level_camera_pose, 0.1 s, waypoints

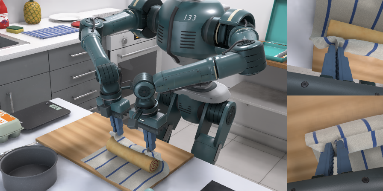R -68 592 1071, 16 98 8, 74 -6 -67, 8. L 38 590 978, 13 99 10, -75 3 66, 2. Base. Camera 692, 1 40 92, 100 -3 0
R483648518516598508574494433008 L510647495513599510425503566002 B500500500

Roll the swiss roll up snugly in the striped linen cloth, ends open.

R481649516512599506574495433005 L508649492510599507425503566005 B499500500
